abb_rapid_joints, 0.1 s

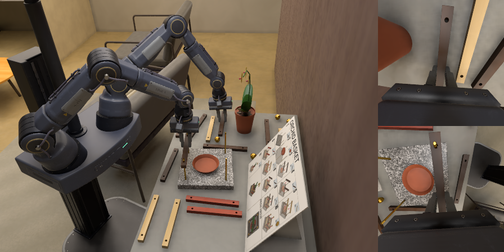R joints -48 66 -3 76 -15 54 122, 406 179 125, 0 -1 -100, -90 -43 0, 19. L joints 52 44 6 89 -31 29 -93, 398 539 15, 10 4 -99, -93 -34 -11, 19. Torso joints 572. Base. Camera 955 -640 937, -44 68 -59, 86 50 -6
T_ROB_R: MoveAbsJ [-48.4,66.3,-2.6,75.9,-14.7,53.8,121.6], vmax, fine, tool0;
T_ROB_R: g_MoveTo 18.9;
T_ROB_L: MoveAbsJ [51.5,44.2,6.5,89.4,-31.2,29.3,-93.4], vmax, fine, tool0;
T_ROB_L: g_MoveTo 18.9;
Set_torso [572.5];
Set_base [0.0,0.0,0.0];

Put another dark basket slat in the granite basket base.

T_ROB_R: MoveAbsJ [-47.8,70.4,-3.4,76.4,-14.9,49.0,121.9], vmax, fine, tool0;
T_ROB_R: g_MoveTo 0.4;
T_ROB_L: MoveAbsJ [51.6,44.1,6.5,89.5,-31.1,29.3,-93.5], vmax, fine, tool0;
T_ROB_L: g_MoveTo 0.5;
Set_base [0.0,0.1,0.0];
